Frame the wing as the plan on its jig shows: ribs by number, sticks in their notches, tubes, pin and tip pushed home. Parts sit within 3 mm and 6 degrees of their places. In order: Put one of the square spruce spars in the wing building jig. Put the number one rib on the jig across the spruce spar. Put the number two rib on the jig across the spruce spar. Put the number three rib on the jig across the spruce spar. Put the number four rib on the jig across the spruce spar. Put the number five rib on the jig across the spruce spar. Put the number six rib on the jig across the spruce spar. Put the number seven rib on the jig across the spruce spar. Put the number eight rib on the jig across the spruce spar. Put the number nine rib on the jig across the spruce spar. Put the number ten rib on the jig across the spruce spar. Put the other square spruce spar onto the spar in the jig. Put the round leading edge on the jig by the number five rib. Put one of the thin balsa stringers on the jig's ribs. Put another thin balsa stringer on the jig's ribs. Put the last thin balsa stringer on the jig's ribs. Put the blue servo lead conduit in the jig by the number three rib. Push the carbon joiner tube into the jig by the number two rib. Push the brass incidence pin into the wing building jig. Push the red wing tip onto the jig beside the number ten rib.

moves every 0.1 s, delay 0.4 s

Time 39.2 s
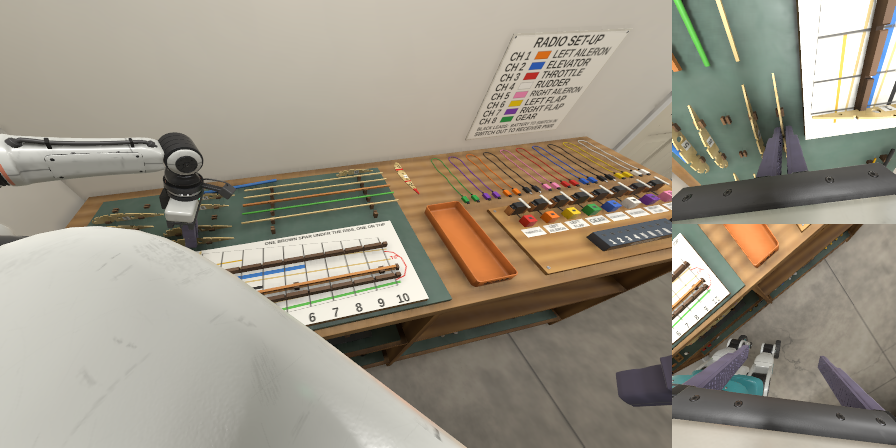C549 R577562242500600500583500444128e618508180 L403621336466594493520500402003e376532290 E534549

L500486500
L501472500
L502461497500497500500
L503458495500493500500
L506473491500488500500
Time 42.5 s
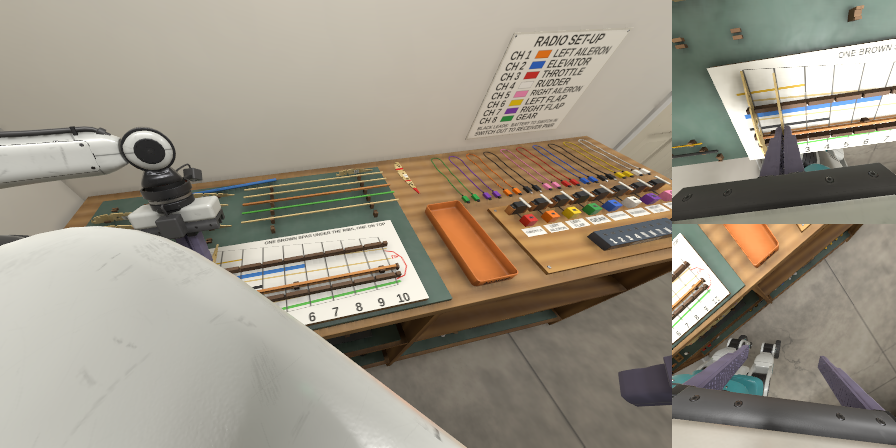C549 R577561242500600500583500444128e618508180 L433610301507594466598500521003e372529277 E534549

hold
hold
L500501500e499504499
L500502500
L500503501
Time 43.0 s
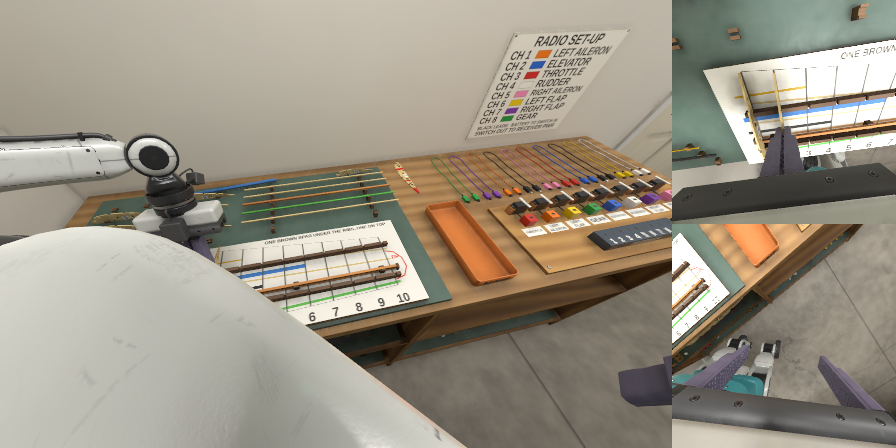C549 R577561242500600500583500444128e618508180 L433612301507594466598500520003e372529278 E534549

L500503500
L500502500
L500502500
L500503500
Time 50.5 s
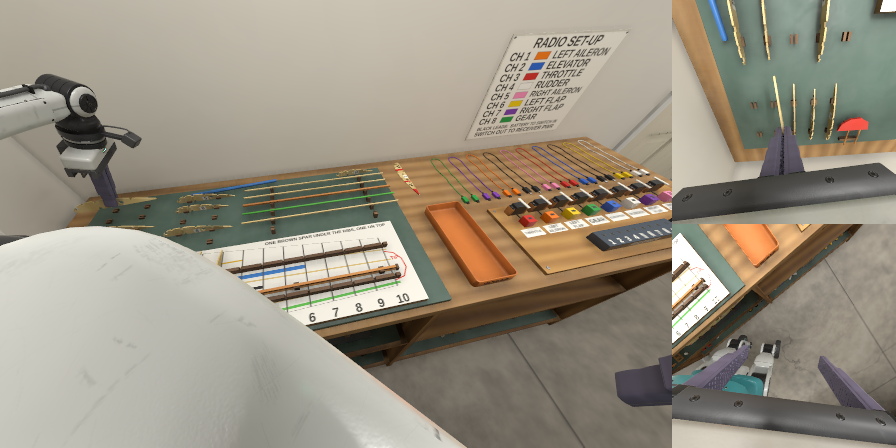C549 R577562242500600500583500444128e618508180 L352603354467594489533501406003e375531287 E534549

L542501476499481500500
L542501476499481499500
L543501477500481499500
L543501477500481499500e500505501
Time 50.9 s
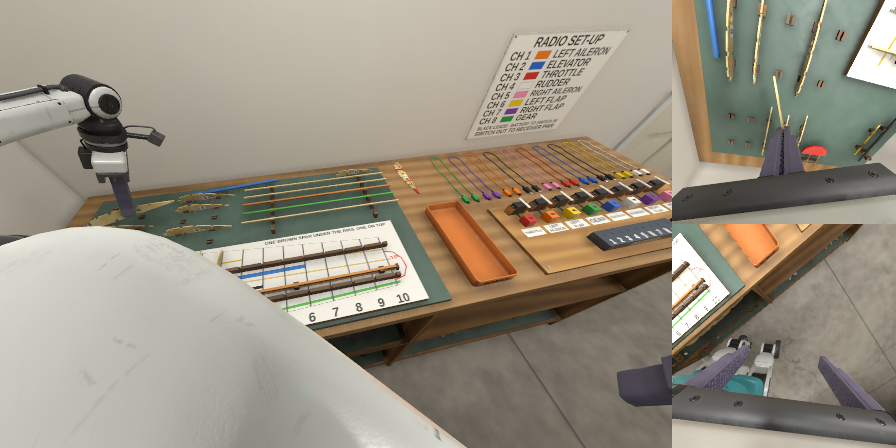C549 R577562242500600500583500444128e618508180 L370603344471594480558501419003e374531284 E534549

L542501477499481499500
L542501477499481499500
L543501477499481499500
L543501477499481499500
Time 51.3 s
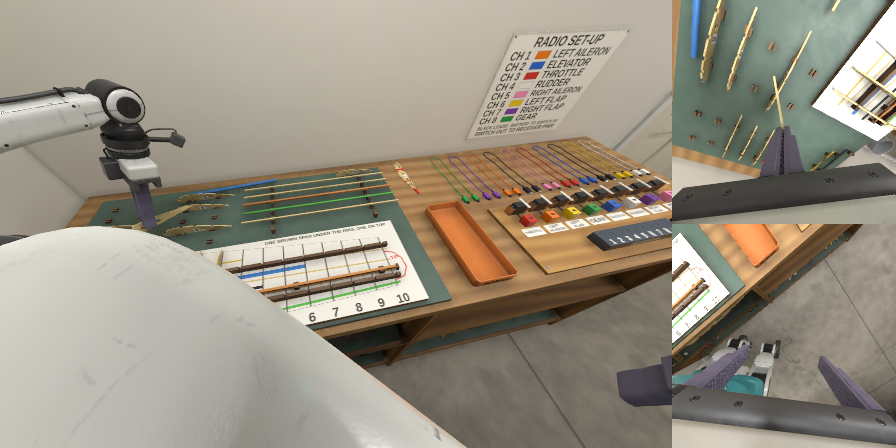C549 R577562242500600500583500444128e618508180 L389603334478594474578502438003e373531283 E534549

L543501477499481499500
L543500478500481499500
L543500478500481499500
L543500478499481499500e501505505
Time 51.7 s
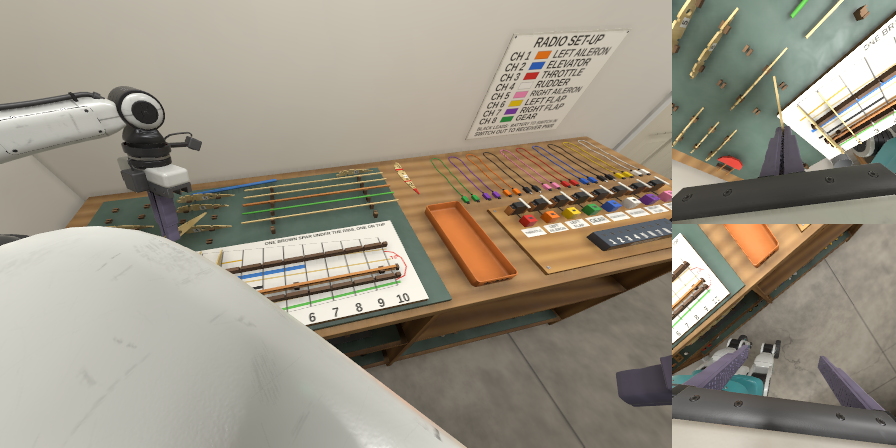C549 R577562242500600500583500444128e618508180 L407603324486594468593501463003e373532283 E534549

L542500479499481499500
L541501480500481499500
L535507482500484499500
L527513486500488499500
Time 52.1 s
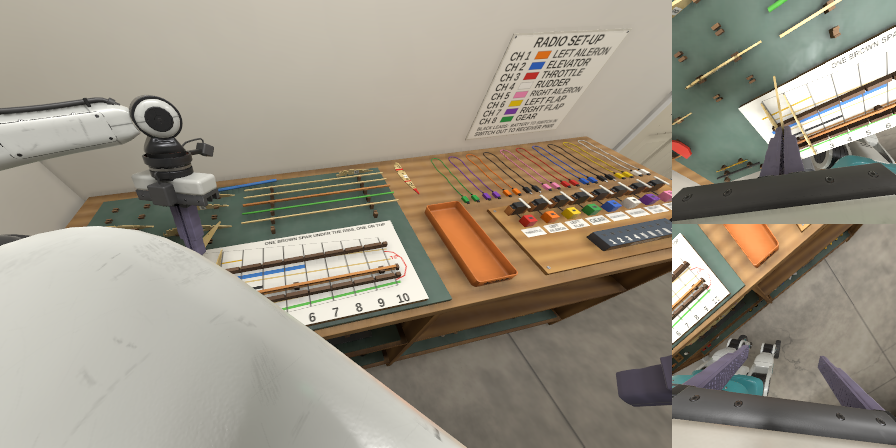C549 R577562242500600500583500444128e618508180 L426603314496594466600501491003e374532285 E534549

L515518493499493499500
L505520498
L501514500
L500507500501500500500
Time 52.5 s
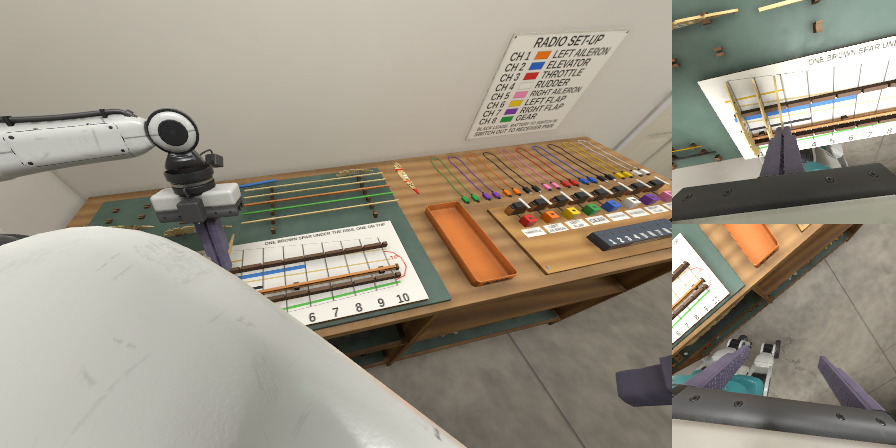C549 R577562242500600500583500444128e618508180 L442605305505594466599501516003e375533288 E534549

hold
hold
hold
hold
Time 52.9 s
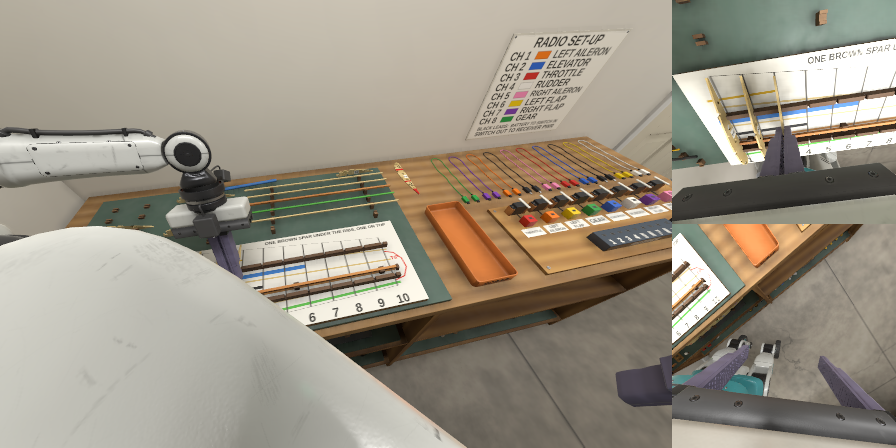C549 R577562242500600500583500444128e618508180 L445612304507594466598500520003e376533290 E534549

hold
L500501500
L500502500
L500503500
L500503500
L500502500
L500502500
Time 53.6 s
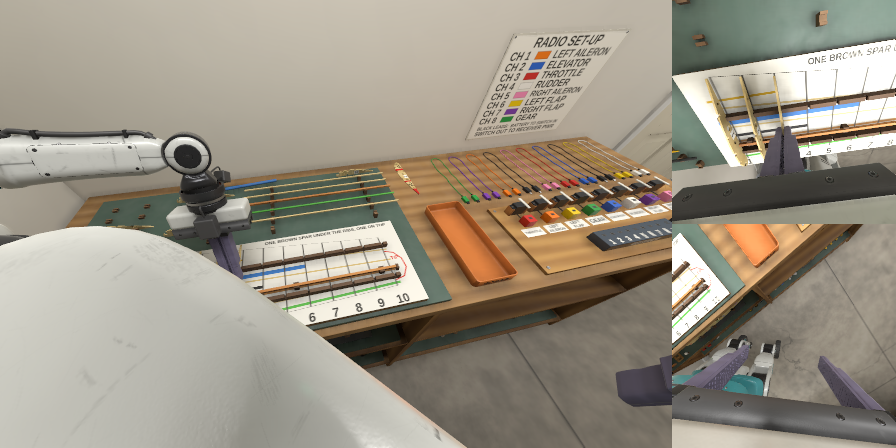C549 R577562242500600500583500444128e618508180 L445613304507594466598500520003e376533290 E534549

L500503500
L500503500
hold
hold
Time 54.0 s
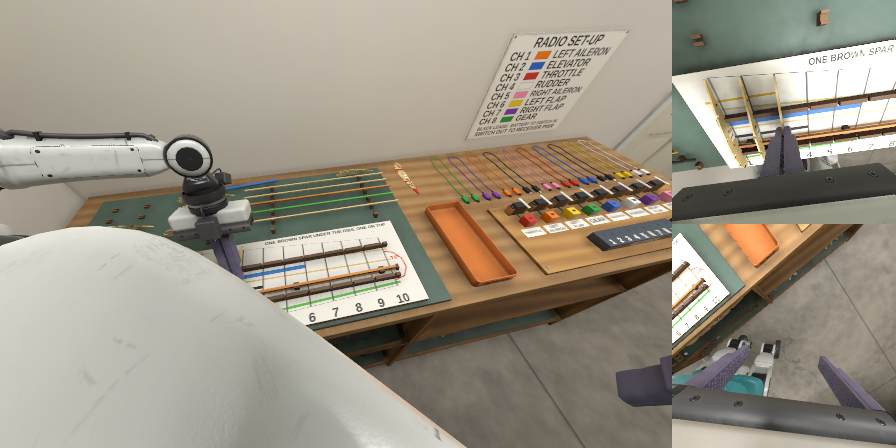C549 R577562242500600500583500444128e618508180 L445614304507594466598500520003e376533291 E534549

hold
L500501500
L500502500500500500519
hold
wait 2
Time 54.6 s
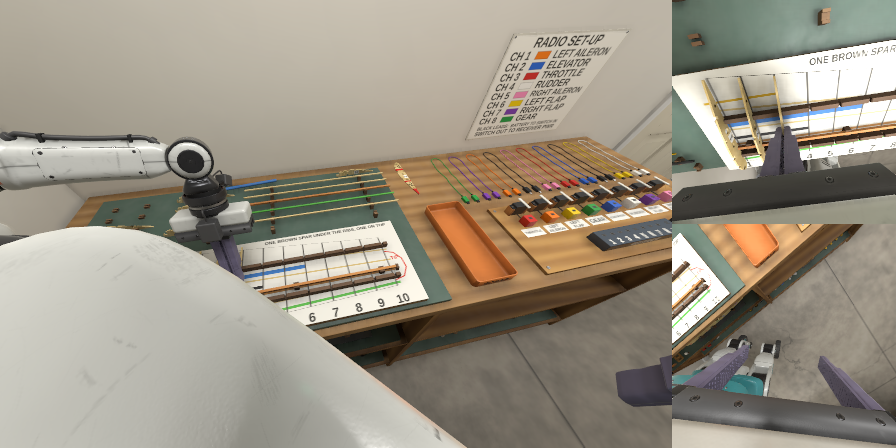C549 R577562242500600500583500444128e618508180 L445615304507594466598500520003e377533291 E534549

hold
hold
L500498500
L500487500
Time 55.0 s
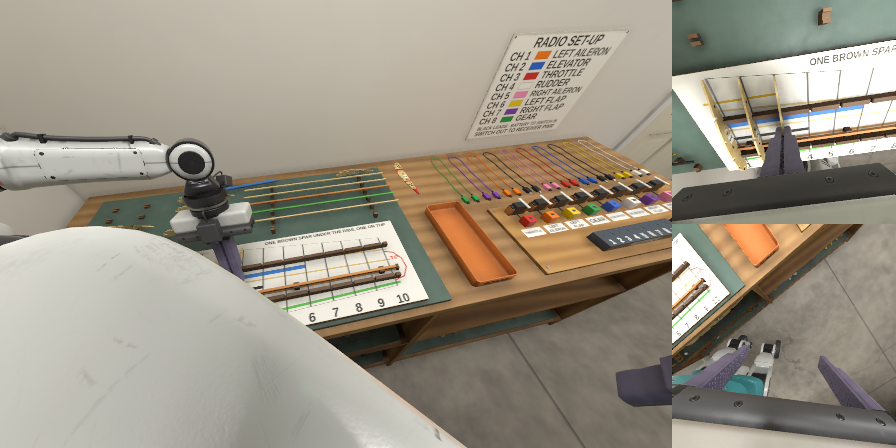C549 R577562242500600500583500444128e618508180 L445615304507594466598500520003e377533291 E534549

L499476501500501500500
L493475505500507500503
L487481511500513500500
L484491515499516500500
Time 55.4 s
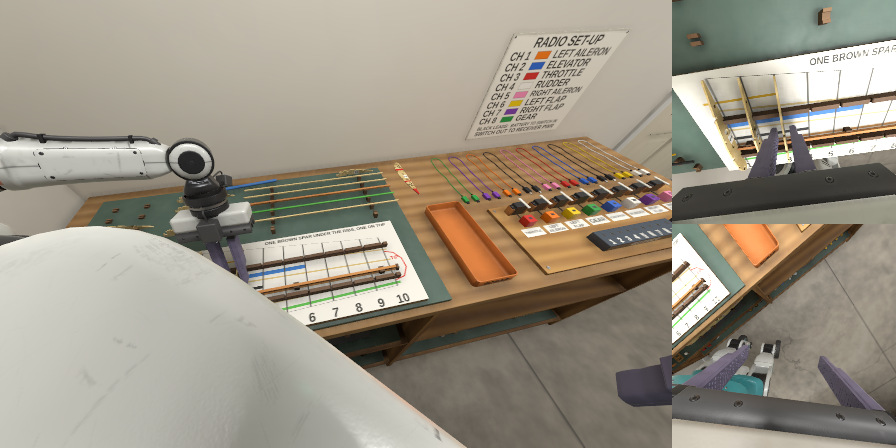C549 R577562242500600500583500444128e618508180 L445615304507594466598500520022e377533291 E534549

L483500516499518500500
L482503516500518501500
L481503516500518501500
L482503517500518500500
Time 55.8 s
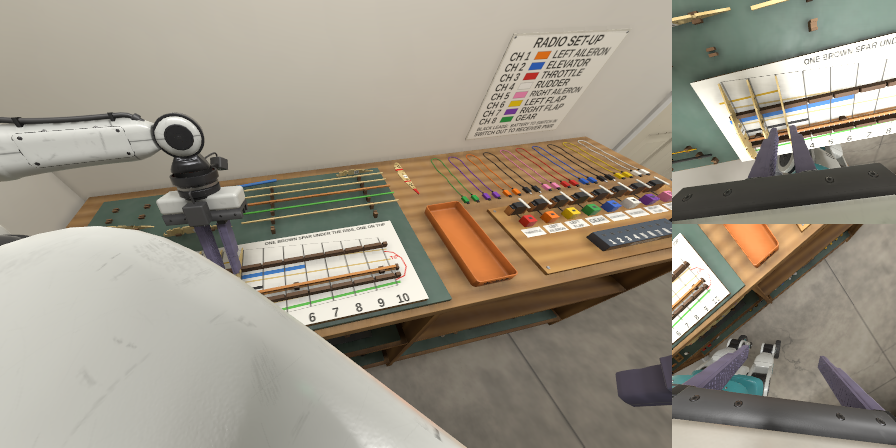C549 R577562242500600500583500444128e618508180 L442605307504594466599500510022e376533290 E534549

L482504517501518500500
L481503517501519500500
L482503517500519500500
L482503517500518501500
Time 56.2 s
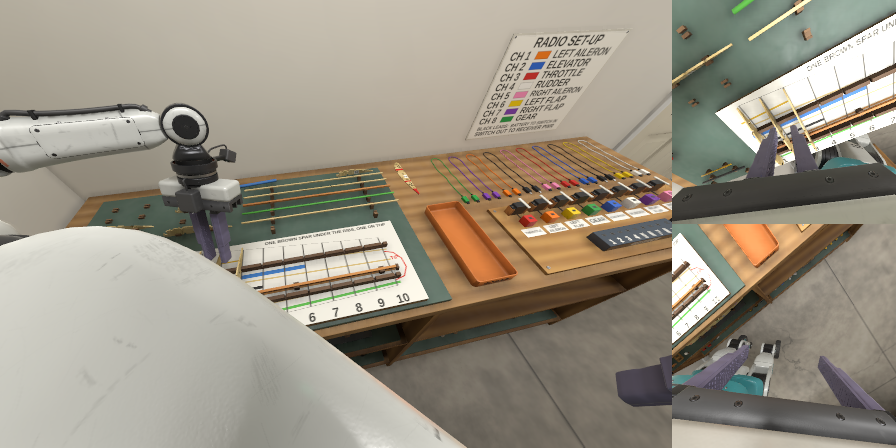C549 R577562242500600500583500444128e618508180 L434605314494594465598500483025e378533293 E534549

L482503517501518501500
L482503518501518500500e499504502
L482503518500518500500
L483503518500518500500
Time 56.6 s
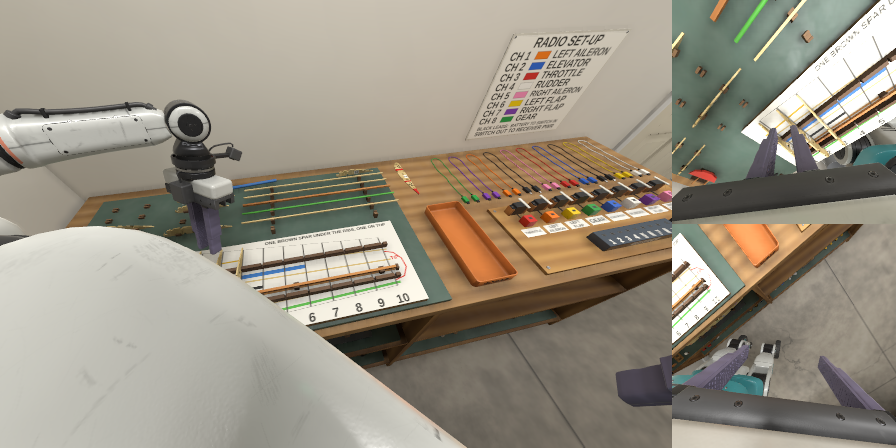C549 R577562242500600500583500444128e618508180 L426607321485594469590499456025e379534295 E534549

L483503517500518500500
L483503517501519500500
L482503518501519500500
L482503518500518501500
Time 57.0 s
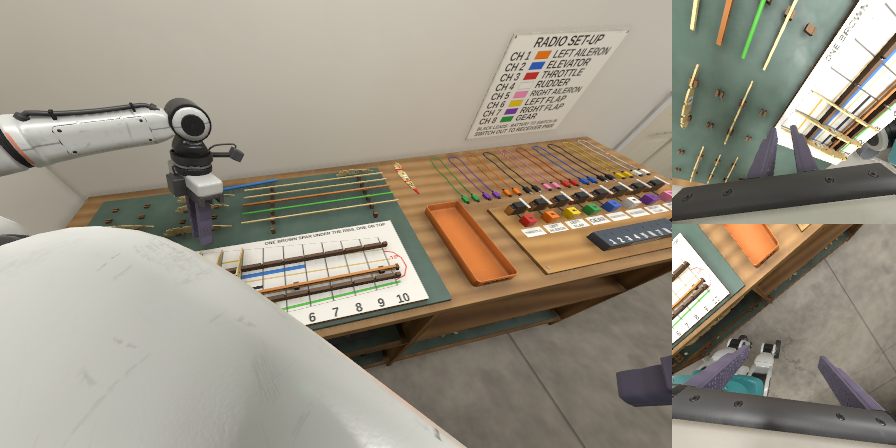C549 R577562242500600500583500444128e618508180 L418608329477594474574500433025e379535296 E534549

L483503518500518501500
L485503517501517500500
L486502515501515500500
L489502511500512500500
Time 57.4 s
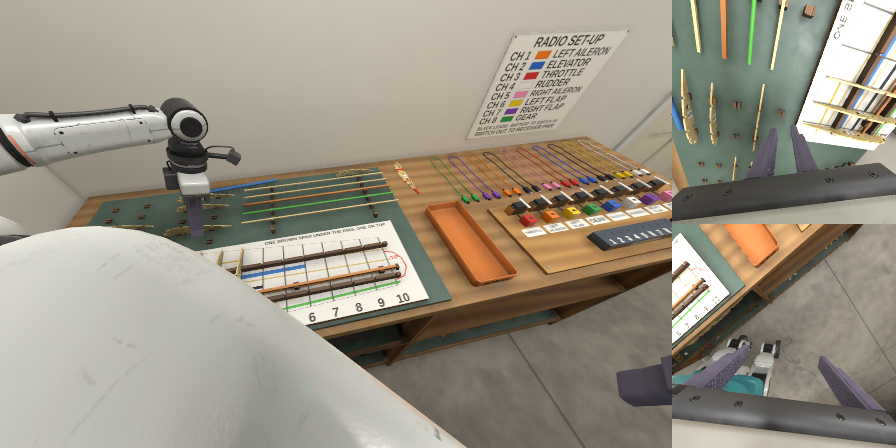C549 R577562242500600500583500444128e618508180 L410609337471594482552500415025e379534295 E534549

L493501508500508500500
L496501505501504500500
L498500502501502500500
L499500500500501500500
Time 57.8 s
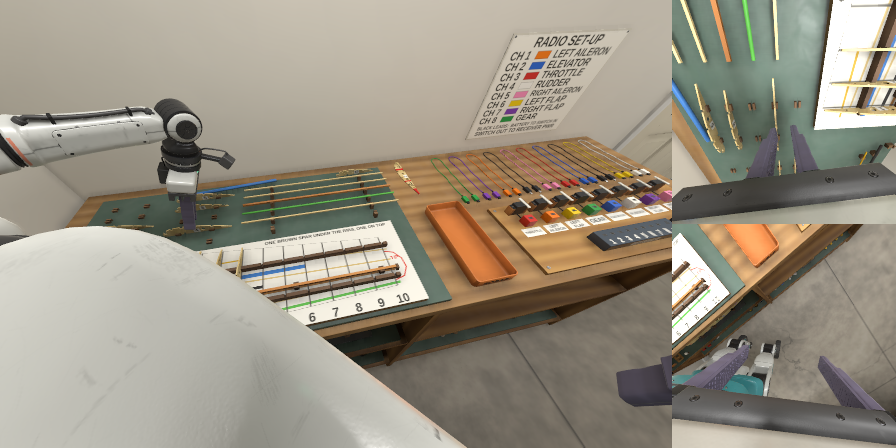C549 R577562242500600500583500444128e618508180 L403611344467594490529500404025e378534294 E534549

hold
hold
hold
hold
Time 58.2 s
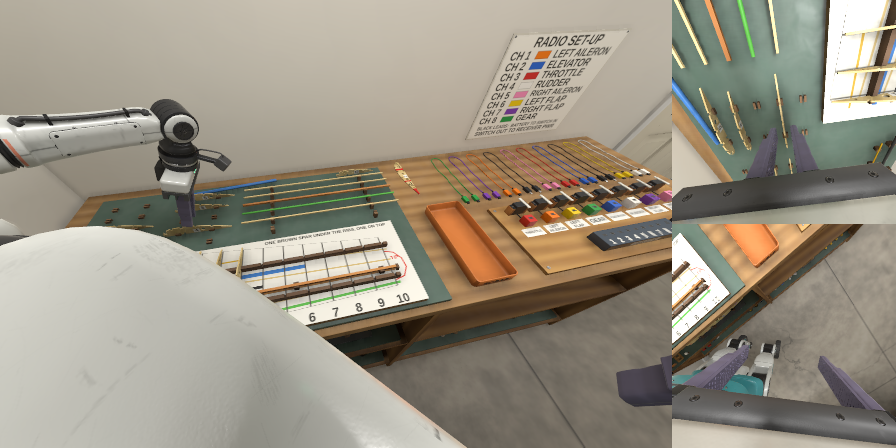C549 R577562242500600500583500444128e618508180 L401611347466594493520500402025e378533293 E534549

L500510500
L500520500
L500522500
L500519501
L500512500
L500505500
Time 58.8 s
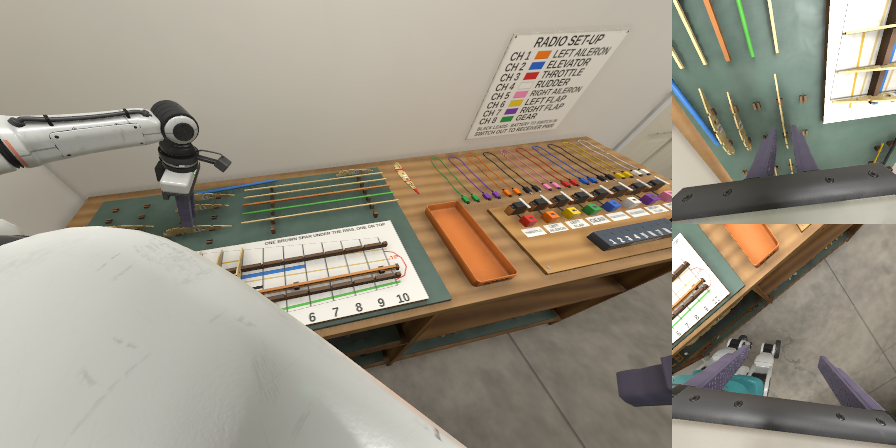C549 R577562242500600500583500444128e618508180 L401613347466594493520500402025e378533294 E534549

hold
hold
L500500500500500500475
hold
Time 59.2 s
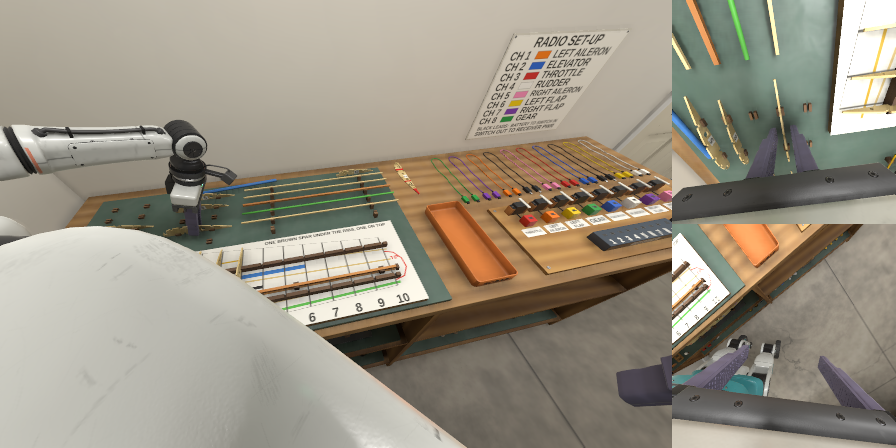C549 R577562242500600500583500444128e618508180 L401621347466594493520500402025e379534296 E534549

hold
hold
hold
hold
L500486500
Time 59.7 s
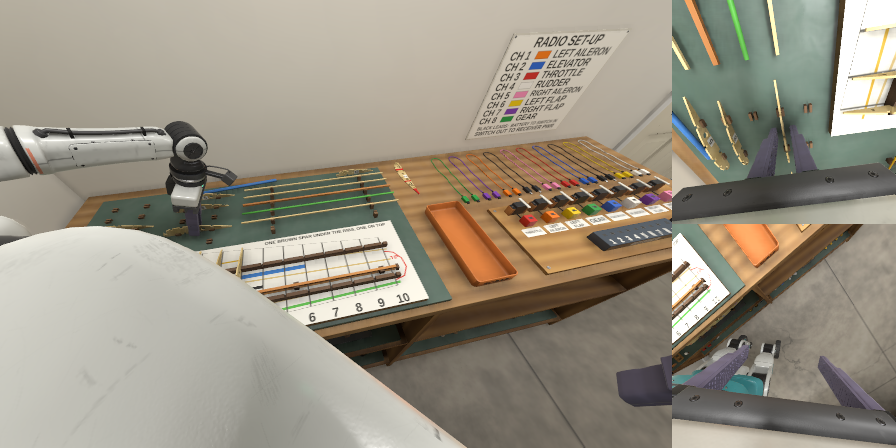C549 R577562242500600500583500444128e618508180 L401621347466594493520500402012e379534296 E534549

L501471500
L503461497500497500500
L507459494500493500500
L514473489499488500500
L520490484499484500500
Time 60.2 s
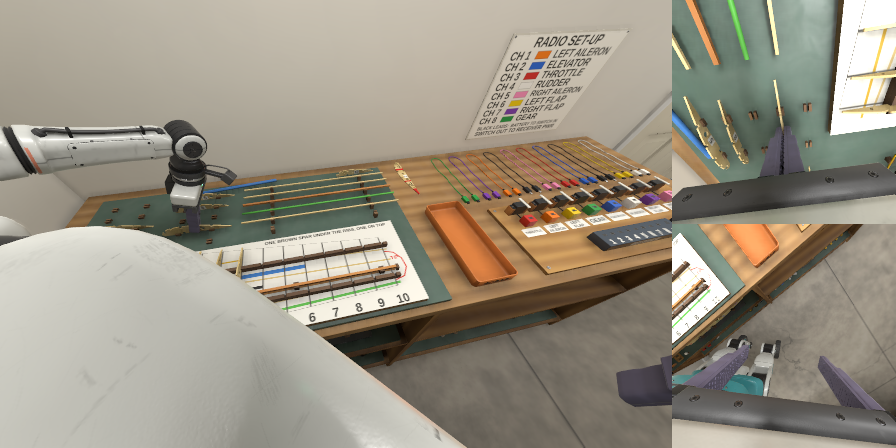C549 R577562242500600500583500444128e618508180 L401619347466594493520500402002e379534295 E534549

L522499483499482501500
L522501483499481500500
L523501483500481500500
L523500483500482500500
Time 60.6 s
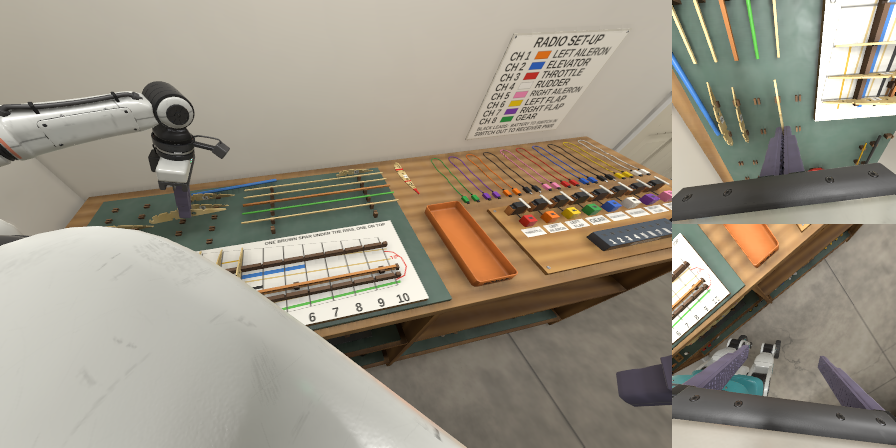C549 R577562242500600500583500444128e618508180 L404603344468594490530500405002e378533294 E534549

L523500483500482500500
L523500483500481499500
L523500483499481499500
L523500483499481500500
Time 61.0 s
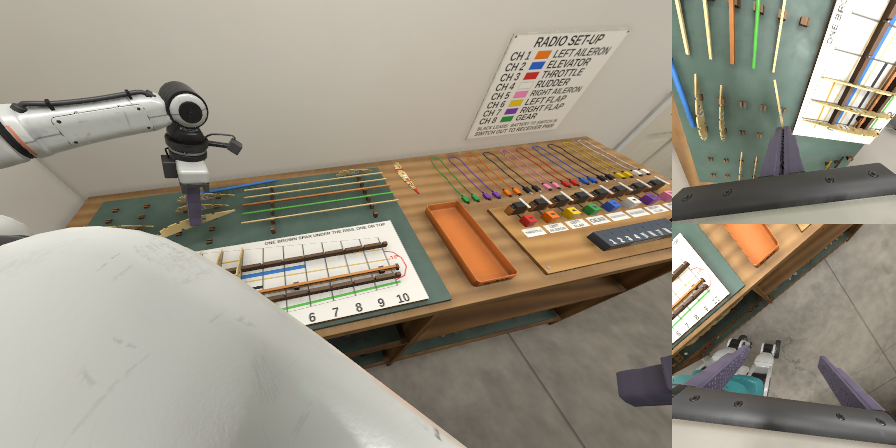C549 R577562242500600500583500444128e618508180 L414603337471594481556500417002e380534297 E534549

L523500484500481500500
L523500484500482499500
L523500483500482499500
L523500483500481500500
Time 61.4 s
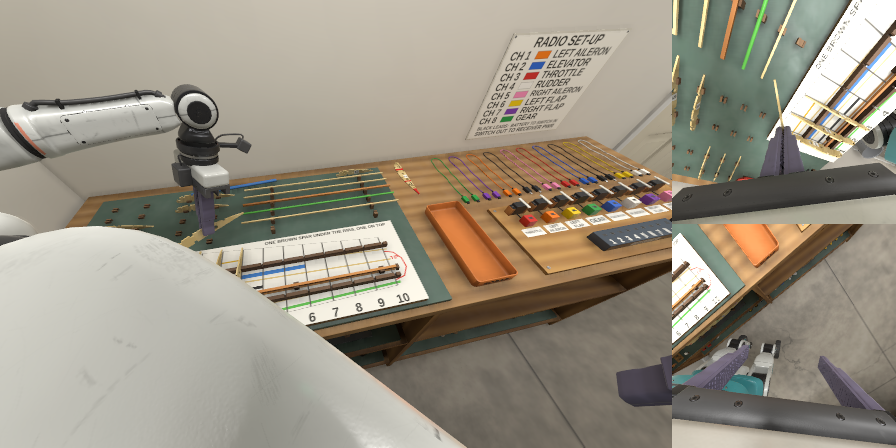C549 R577562242500600500583500444128e618508180 L424603329478594474577500436002e381534299 E534549

L524500484500481500500
L524500485499482500500
L523500485499482499500
L523500484500481499500
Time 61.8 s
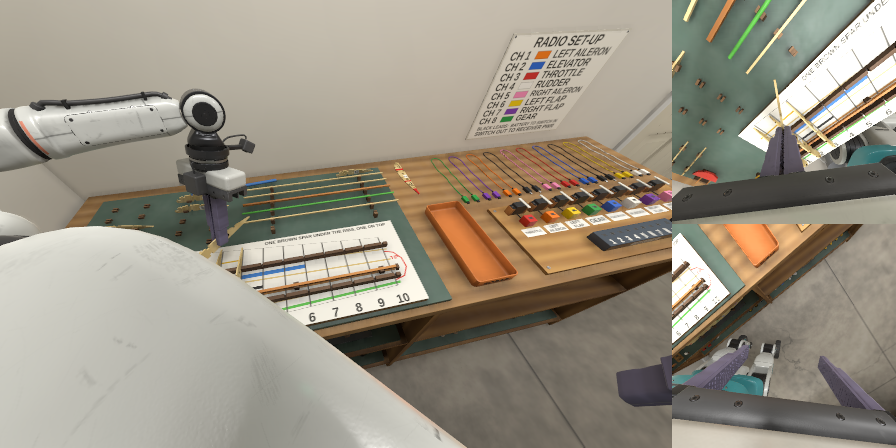C549 R577562242500600500583500444128e618508180 L435603322486594469592500460002e382535300 E534549

L523500484500481500500
L523501485500482500500
L519507488500484499500
L515513490500488499500
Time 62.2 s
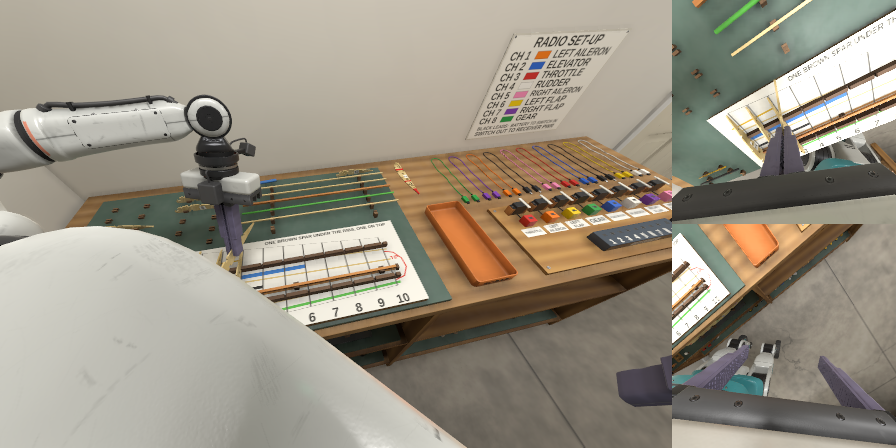C549 R577562242500600500583500444128e618508180 L445603315495594466599500487002e383535301 E534549

L508518494500493500500
L503520498
L501514500
L500506501
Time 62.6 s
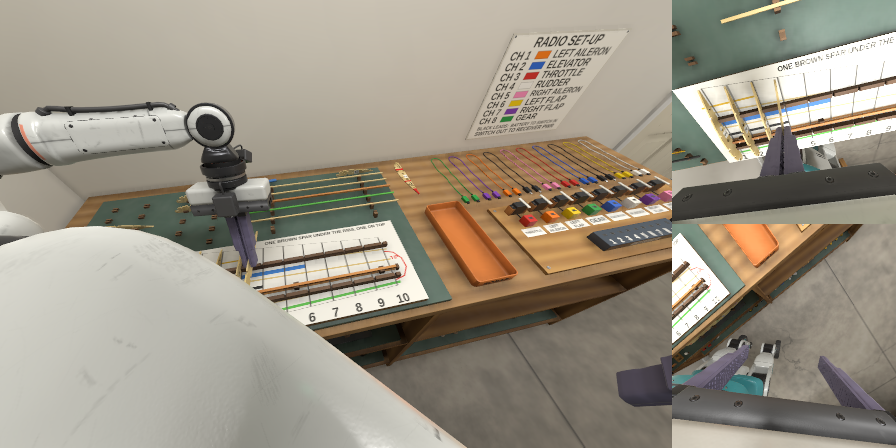C549 R577562242500600500583500444128e618508180 L455604308505594466599500514002e383535301 E534549

hold
hold
L500500500
hold
